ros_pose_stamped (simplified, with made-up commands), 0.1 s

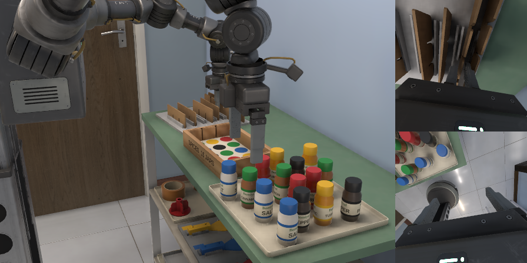R 420 -427 1052, 0 0 -100, 0 -100 0, 110. L 626 462 831, 0 0 -100, 97 23 0, 16. Base. Camera 167 -1150 1375, 21 91 -36, 97 -23 -2
right_pose: {position: {x: 0.4196, y: -0.4268, z: 1.0517}, orientation: {x: -1.000, y: 0.000, z: 0.000, w: 0.000}}
right_gripper: {position: 0.1100}
left_pose: {position: {x: 0.6261, y: 0.4622, z: 0.8308}, orientation: {x: 0.620, y: 0.785, z: -0.001, w: 0.000}}
left_gripper: {position: 0.0160}
base: {forward: 0.0000, left: 0.0000, turn_left: 0.000}

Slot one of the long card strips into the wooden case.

right_pose: {position: {x: 0.4195, y: -0.4268, z: 1.0516}, orientation: {x: -1.000, y: 0.000, z: 0.000, w: 0.000}}
left_pose: {position: {x: 0.6253, y: 0.4618, z: 0.8306}, orientation: {x: 0.620, y: 0.785, z: 0.000, w: 0.000}}
left_gripper: {position: 0.0000}
